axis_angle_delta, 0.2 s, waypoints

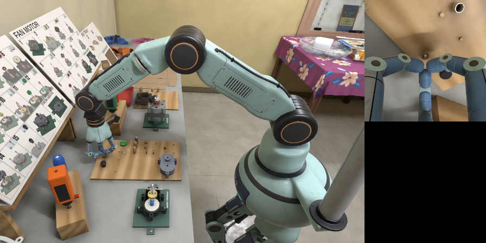R 588 -109 28, 0 0 -100, -38 92 0, 5, tips 0 -11 132, 9 5 132, -9 5 133. Base. Camera 357 527 671, -9 -80 -60, -100 5 8

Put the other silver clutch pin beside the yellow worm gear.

position: -0.3 -0.4 -0.5; gripper: 0.7; thumb: 0.0 0.0 0.1; index: 0.1 0.1 0.0; middle: -0.1 0.0 0.0
base: 0.0 0.0 0.0
